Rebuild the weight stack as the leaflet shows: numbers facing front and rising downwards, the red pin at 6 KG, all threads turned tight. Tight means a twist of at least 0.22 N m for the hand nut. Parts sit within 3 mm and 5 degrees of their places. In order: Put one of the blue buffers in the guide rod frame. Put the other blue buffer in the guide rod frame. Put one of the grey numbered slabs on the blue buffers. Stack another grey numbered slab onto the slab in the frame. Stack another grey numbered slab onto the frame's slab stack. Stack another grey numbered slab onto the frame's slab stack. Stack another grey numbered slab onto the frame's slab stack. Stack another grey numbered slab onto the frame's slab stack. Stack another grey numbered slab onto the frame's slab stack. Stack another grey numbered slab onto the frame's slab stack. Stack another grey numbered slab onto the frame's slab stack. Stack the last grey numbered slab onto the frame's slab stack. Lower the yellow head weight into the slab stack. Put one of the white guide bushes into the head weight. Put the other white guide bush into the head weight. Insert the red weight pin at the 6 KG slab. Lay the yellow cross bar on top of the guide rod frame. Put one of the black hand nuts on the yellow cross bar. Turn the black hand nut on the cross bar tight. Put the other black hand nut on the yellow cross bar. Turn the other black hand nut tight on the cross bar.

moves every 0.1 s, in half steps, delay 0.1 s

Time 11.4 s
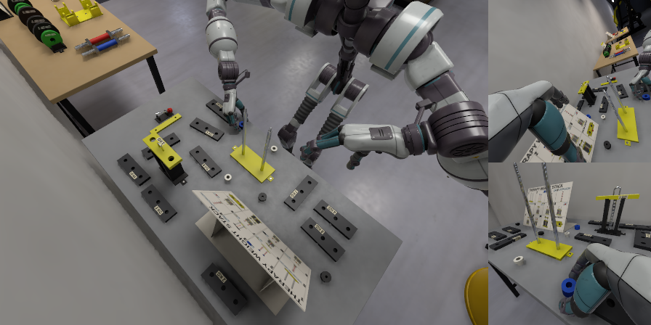C560 R504714429550582472451500413030t522523653i522592655m508554593e470628573 L560622326469595503595531490119t521514652i530370654m506370654e694641325

Rt499504500i500494500
Rt499505500i501494500
Rt499505500i501494500
Rt499506500i501494500
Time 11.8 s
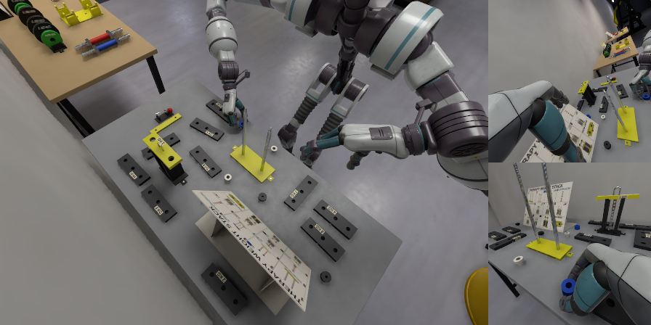C560 R504714429550582472451500413023t523527654i523584655m508554593e470628573 L560622326469595503595531490119t521514652i530370654m506370654e694641325

Rt499506500i501494500
Rt499502499i500498499
Rt499506498i500495498m500500499
Rt499510497i501491497m500499496
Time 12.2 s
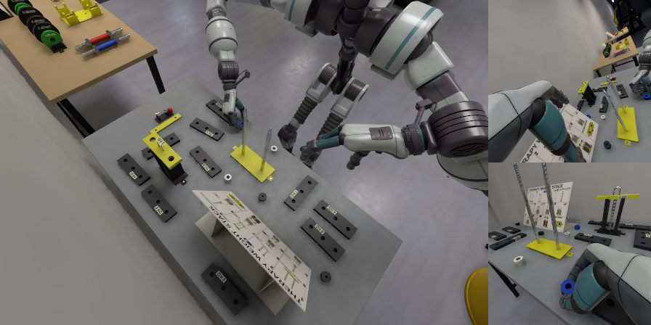C560 R504714429550582472451500413019t523529654i523581655m508554593e470628573 L560622326469595503595531490119t521514652i530370654m506370654e694641325

Rt500513497i502488497
R500496500t499509499i501492499m500500496
R500476500t499505499i500495499m500500496
R500454500m500500496
